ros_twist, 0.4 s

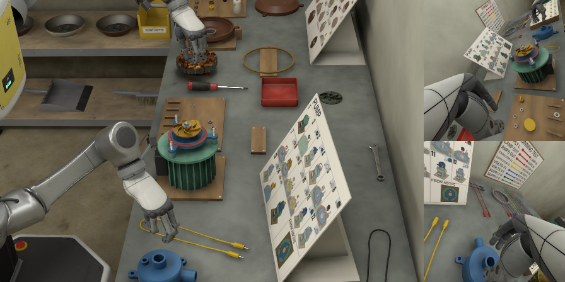R 561 -399 131, 1 1 -100, 68 -73 0, 42, tips 14 22 134, 26 81 135, 7 80 135, -10 43 71. L 582 234 225, 0 -1 -100, -71 70 -1, 10, tips 15 -32 134, 17 -69 136, 7 -47 80, -11 -43 71. Base. Camera 798 -1569 1246, -7 80 -59, 100 6 -4

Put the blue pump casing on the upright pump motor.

right_twist: {linear: {x: -0.011, y: -0.046, z: -0.062}, angular: {x: 0.00, y: -0.02, z: -1.01}}
right_gripper: {position: 0.043}
right_thumb: {thumb_x: 0.000, thumb_y: 0.000, thumb_z: 0.000}
right_index: {index_x: 0.000, index_y: 0.000, index_z: 0.000}
right_middle: {middle_x: 0.000, middle_y: 0.000, middle_z: 0.000}
right_ring: {ring_x: 0.000, ring_y: 0.000, ring_z: 0.000}
left_twist: {linear: {x: 0.000, y: 0.000, z: 0.000}, angular: {x: 0.00, y: 0.00, z: 0.00}}
left_gripper: {position: 0.010}
left_thumb: {thumb_x: 0.000, thumb_y: 0.000, thumb_z: 0.000}
left_index: {index_x: 0.000, index_y: 0.000, index_z: 0.000}
left_middle: {middle_x: 0.000, middle_y: 0.000, middle_z: 0.000}
left_ring: {ring_x: 0.000, ring_y: 0.000, ring_z: 0.000}
cmd_vel: {linear: {x: 0.000, y: 0.000}, angular: {z: 0.000}}
